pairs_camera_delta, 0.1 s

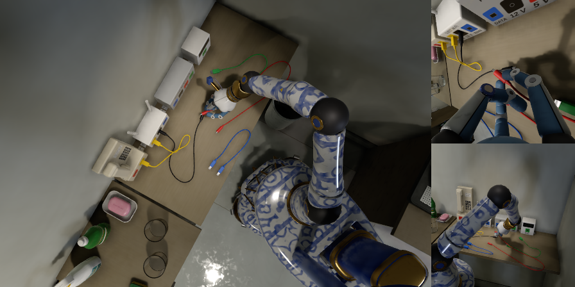R -29 -124 1323, -59 31 75, 72 -20 66, 18, tips 0 29 103, 11 0 145, -11 1 145. Base. Camera 1360, -1 -11 -99

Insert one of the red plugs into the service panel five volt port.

position x=-8 y=-24 z=-21 rotation rx=+0.1 ry=+2.2 rz=+15.3 grip=-15 index index_x=-16 index_y=-3 index_z=-8 middle middle_x=+17 middle_y=-2 middle_z=-9 | base forward=+0 left=+0 turn_left=+0.0
